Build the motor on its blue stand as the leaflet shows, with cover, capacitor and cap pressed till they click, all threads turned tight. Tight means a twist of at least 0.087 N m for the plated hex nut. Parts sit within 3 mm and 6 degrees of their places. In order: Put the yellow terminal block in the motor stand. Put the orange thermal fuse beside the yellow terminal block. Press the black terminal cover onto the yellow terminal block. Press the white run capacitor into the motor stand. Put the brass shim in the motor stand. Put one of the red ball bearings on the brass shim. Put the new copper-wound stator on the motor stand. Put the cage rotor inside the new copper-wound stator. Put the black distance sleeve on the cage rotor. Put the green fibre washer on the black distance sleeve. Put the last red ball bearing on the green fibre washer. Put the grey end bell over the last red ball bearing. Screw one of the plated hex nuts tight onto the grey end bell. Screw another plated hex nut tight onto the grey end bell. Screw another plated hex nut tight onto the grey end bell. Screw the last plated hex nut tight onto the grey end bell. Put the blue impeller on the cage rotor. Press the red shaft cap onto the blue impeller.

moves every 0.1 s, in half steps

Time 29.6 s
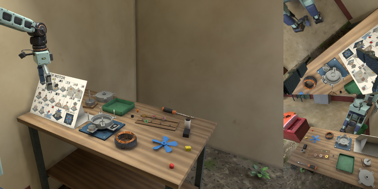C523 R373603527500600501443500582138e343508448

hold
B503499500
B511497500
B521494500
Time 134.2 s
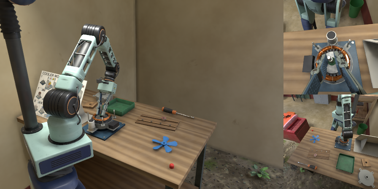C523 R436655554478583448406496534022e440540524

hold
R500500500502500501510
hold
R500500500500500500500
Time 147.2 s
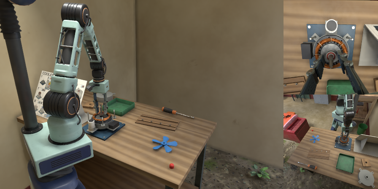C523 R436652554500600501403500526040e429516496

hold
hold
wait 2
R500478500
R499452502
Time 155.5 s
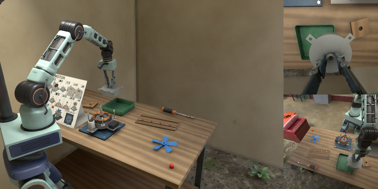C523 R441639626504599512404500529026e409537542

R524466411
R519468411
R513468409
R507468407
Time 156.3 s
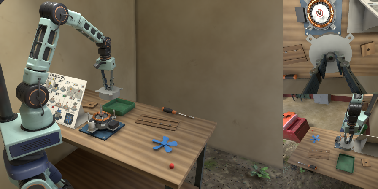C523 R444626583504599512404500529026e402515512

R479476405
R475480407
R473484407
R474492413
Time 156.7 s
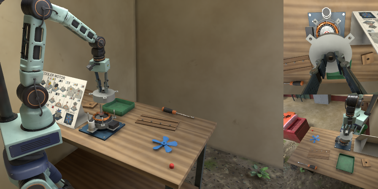C523 R438623562504599512404500529026e390509497

R478520428
R485548452497500500500
R493558478
R497550493
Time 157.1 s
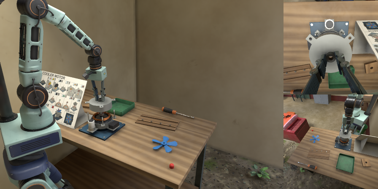C523 R436633553504599511404500529026e388508494

R498528499
R500506500
hold
hold
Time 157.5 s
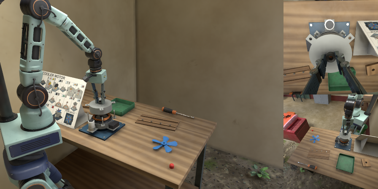C523 R436635553504599511404500529026e390509495

R500504500
R500510500
R500520500
R500526500
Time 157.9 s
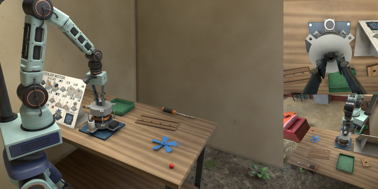C523 R436639553504599511404500529026e392509497

R500530500
R500528500
R498524499
R500514500
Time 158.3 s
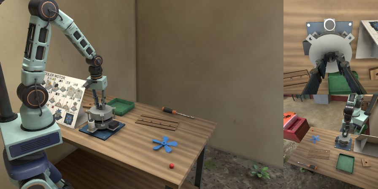C523 R436645554504599511404500530026e396510500

R500506500
hold
hold
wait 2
R500500500
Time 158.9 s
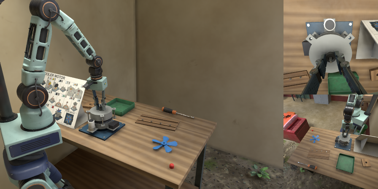C523 R436646554504599511404500529026e396511501

R500502500
R500506500
R500508500
R500510500
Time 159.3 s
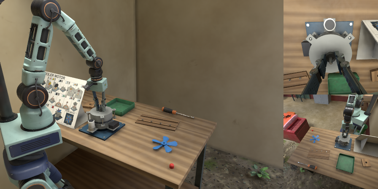C523 R436648554504599511404500529026e397511502

R498510499
R498510499
R500508500
R500508500
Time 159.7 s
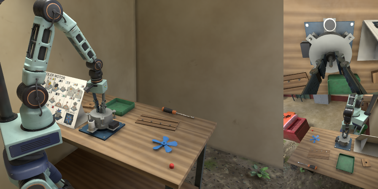C523 R436650554504599511404500529027e399512503

hold
hold
R500498500
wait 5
R500500500500500500513
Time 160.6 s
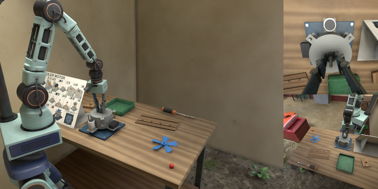C523 R436650554504599511404500529026e399512503

hold
hold
hold
hold
hold
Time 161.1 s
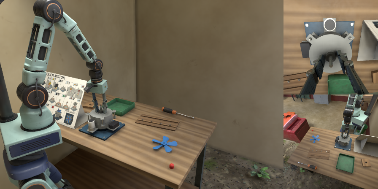C523 R436650554504599511404500529040e399512503

R500476500
R503450500
R515428503
R532424510497500500482
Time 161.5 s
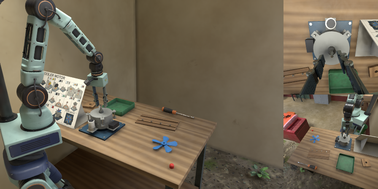C523 R437640554504599511404501529040e394510498

R565460522496502502500
R596506531496504502500
R611538534494504501500
R607546532494504501500
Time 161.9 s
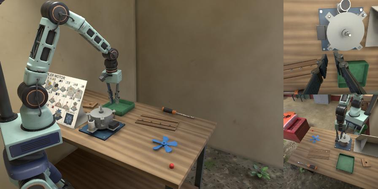C523 R458639560502600507405500532022e405514505

R606550531494504501500
R604556530496504499500
R600562532497504500500
R598564531497504500500
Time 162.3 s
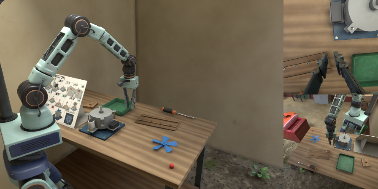C523 R481651567500600503406500534022e424529517

R594568527496504499500
R583568525
R561562518498502499500
R536548511
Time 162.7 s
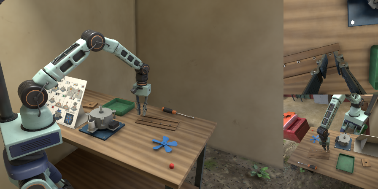C523 R496665571500600500407500536022e438547525

R515528506
hold
hold
hold
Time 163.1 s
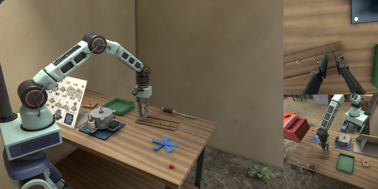C523 R497667572500600500407500536022e439550526

R499512502
R496520502500502500500
R496524502
R499522502
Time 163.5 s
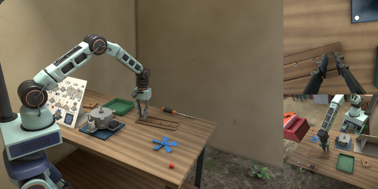C523 R497671572500600500407500537022e440551527

R500518500
R500512500
R500506500
hold
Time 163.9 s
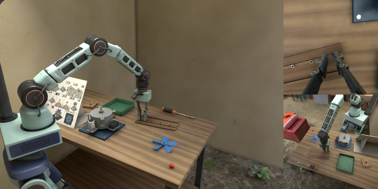C523 R497674572500600500407500537022e441553528

hold
R500500500501500498486
hold
hold
hold
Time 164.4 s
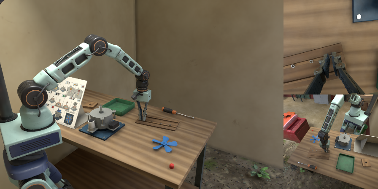C523 R497674572501600501407501537010e440552528

hold
hold
R500500500500500500497
hold
hold
